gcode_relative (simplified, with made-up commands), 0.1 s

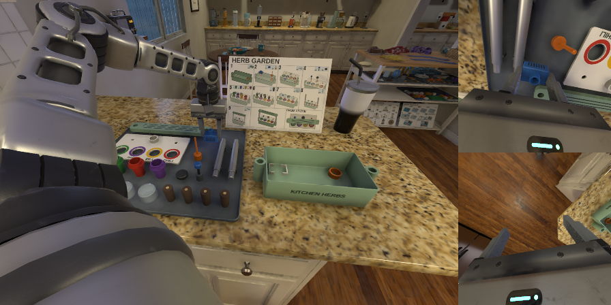R 380 -319 340, 0 0 -100, 0 100 0, 110. L 425 495 78, 0 0 -100, -63 78 0, 49. Base. Head 46 40. Camera 99 61 438, 53 55 -64, 72 -69 0

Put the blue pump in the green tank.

T2 G91 G1 X6.8 Y-19.5 Z11.5 A0.0 B0.0 C0.0 S38.0
